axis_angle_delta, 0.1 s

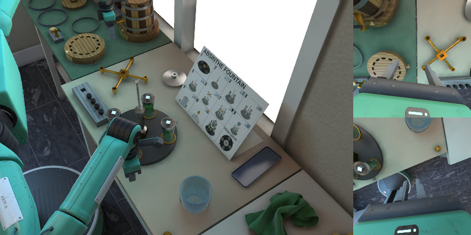R 423 -395 212, 0 0 -100, 0 -100 0, 21. L 544 401 171, 0 0 -100, 0 -100 0, 74. Base. Camera 340 -996 1174, 23 61 -76, 94 -35 1

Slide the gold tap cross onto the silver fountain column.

right position: 0.0 -0.1 -0.1; rotation: 0.94 0.35 0.02 0.2
left position: 0.0 -0.1 0.0; rotation: 0.98 0.18 0.01 0.2
base: -0.5 1.6 -0.9
